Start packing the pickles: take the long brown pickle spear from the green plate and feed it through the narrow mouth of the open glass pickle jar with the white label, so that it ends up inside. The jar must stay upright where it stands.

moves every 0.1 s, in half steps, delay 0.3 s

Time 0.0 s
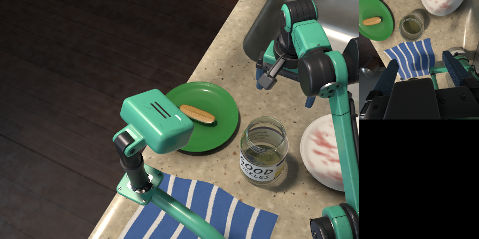C559 R530671364500600500588500452076

hold
R496504503500504500500
R489510511500510500500
R479520522500518502500
R472530531500526502500
R467536536500532502500
R463540538500536502500
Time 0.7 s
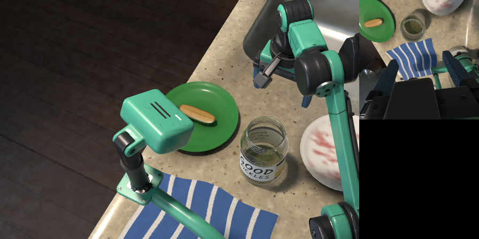C559 R528673365500600500585500447076

R463542538500536502500
R463544538500536502500
R463544538500536502500
R465544538500536502500
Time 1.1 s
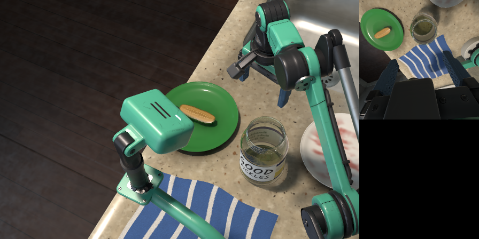C559 R521681373498600500570501429076

R467546536500536502500
R467550536500536502474
R467550534500536502500
R467550534500536502500
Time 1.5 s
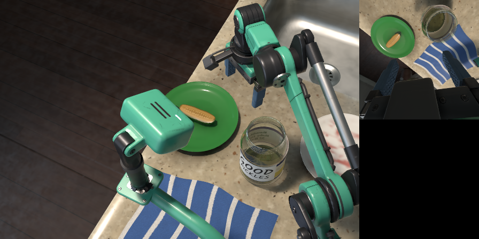C559 R513691381497600500548501413076

R470550531500536502500
R472554531500536502500
R472556529500536502500
R474558527500536502500
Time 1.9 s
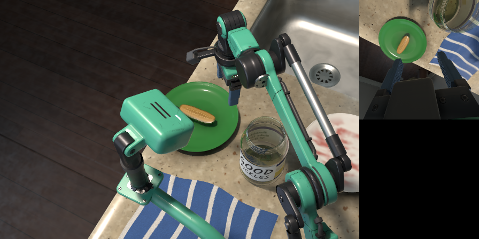C559 R506702388496600500523501403051

R477558523500536502500
R479560522500536502500
R481562520500536502500
R486564516500536502500
